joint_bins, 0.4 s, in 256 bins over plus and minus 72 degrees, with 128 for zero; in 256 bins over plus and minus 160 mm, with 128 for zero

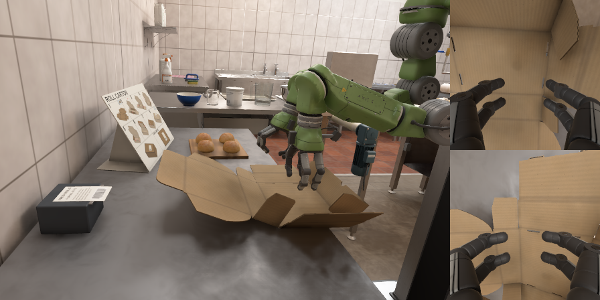R joints -4 -19 68 66 142 118 -36, 546 -156 79, 31 6 -95, -95 0 -31, 49, tips 18 -32 131, 18 33 131, -18 33 131, -18 -32 131. L joints -16 1 68 40 55 -141 -19, 533 63 89, -1 0 -100, 0 100 0, 66, tips 18 41 143, 18 -41 143, -18 -41 143, -18 41 142. Torso joints 704. Base. Camera 846 730 404, -14 -93 -33, -99 13 5

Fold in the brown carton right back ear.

142 158 122 97 126 141 113 98 128 128 127 128 128 128 128 128 128 128 128 128 128 133 108 131 114 149 113 134 128 128 128 128 128 128 128 128 128 128 128 128 128 128 128 128
